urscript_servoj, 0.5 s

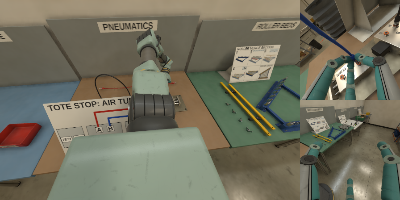R joints 100 114 -55 137 -78 62 -77, 318 -361 447, 83 43 -35, 28 -87 -40, 142, tips 0 -82 147, 71 41 147, -71 41 147. L joints -8 98 -49 70 -65 126 68, 147 529 105, -24 -87 -44, -96 27 0, 6, tips 0 22 146, 4 -2 146, -6 -1 147. Torso joints 398. Base. Head 85 49. Camera 29 79 579, 6 65 -76, 100 -9 0
servoj([1.7539, 1.9820, -0.9535, 2.3852, -1.3664, 1.0798, -1.3396]) # right
rq_move(0) # right
set_thumb([0.000, -0.082, 0.147]) # right
set_index([0.071, 0.041, 0.147]) # right
set_middle([-0.071, 0.041, 0.147]) # right
servoj([-0.1412, 1.7175, -0.8560, 1.2147, -1.1425, 2.1996, 1.1869]) # left
rq_move(245) # left
set_thumb([0.000, 0.022, 0.146]) # left
set_index([0.004, -0.002, 0.146]) # left
set_middle([-0.006, -0.001, 0.147]) # left
set_torso([0.398])
set_base([0.000, 0.000, 0.0000])
set_head([1.4835, 0.8564])

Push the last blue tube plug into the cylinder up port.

servoj([-0.1364, 1.7018, -0.8541, 1.2171, -1.1315, 2.1586, 1.2126]) # left
rq_move(223) # left
set_thumb([0.000, 0.005, 0.138]) # left
set_index([-0.020, 0.011, 0.128]) # left
set_middle([0.020, 0.011, 0.128]) # left
